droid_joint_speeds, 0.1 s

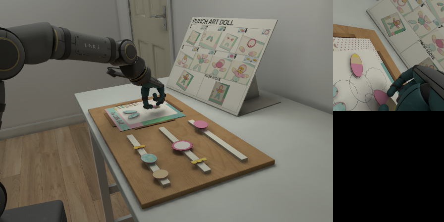R joints -44 18 -4 89 -8 37 14, 464 337 814, 0 0 -100, 86 51 0, 8, tips 15 24 90, 15 53 91, 5 37 55. Torso joints 298. Camera 334 -497 1129, 18 91 -36, 97 -22 -7

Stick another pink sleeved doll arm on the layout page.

[0.05, 0.01, 0.02, 0.13, 0.06, -0.18, -0.04, 1.00, 0.000, 0.000, 0.000, 0.000, 0.000, 0.000, 0.000, 0.000, 0.000, 0.000]
